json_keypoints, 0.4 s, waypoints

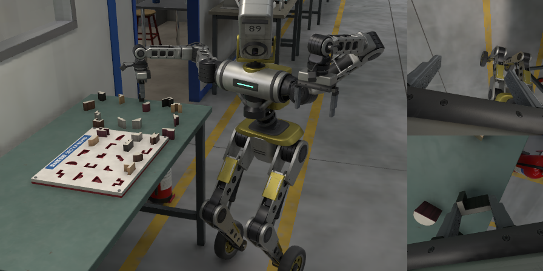R 58 -623 52, 0 0 -100, -66 -75 0, 47. L 302 385 294, 0 0 -100, 0 -100 0, 110. Base. Camera 1714 1011 907, -72 -55 -42, -60 80 -1
{"right": {"points": [57.5, -623.3, 171.5, 80.0, -597.9, 51.7, 35.9, -648.1, 51.4]}, "left": {"points": [302.2, 384.6, 414.2, 302.4, 319.6, 294.1, 302.2, 449.6, 294.2]}, "base": [0.0, 0.0, 0.000]}

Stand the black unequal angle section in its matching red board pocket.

{"right": {"points": [58.0, -623.2, 210.0, 76.9, -601.5, 90.0, 39.3, -644.3, 89.9]}, "left": {"points": [302.3, 384.7, 414.1, 302.4, 319.7, 294.1, 302.3, 449.7, 294.1]}}
